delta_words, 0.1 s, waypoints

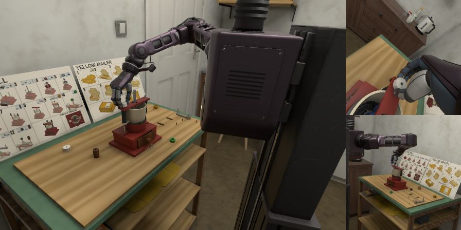R -172 304 721, 0 100 1, -60 1 -80, 19, tips 12 23 104, 20 54 105, 5 56 106, -8 34 49, -18 33 44. Base. Camera 523, 2 43 90, 100 -5 0

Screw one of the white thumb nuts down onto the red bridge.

R up 1 cw 30 close 14t501512497i499496499m500492497r500500500l500501499 B500500500
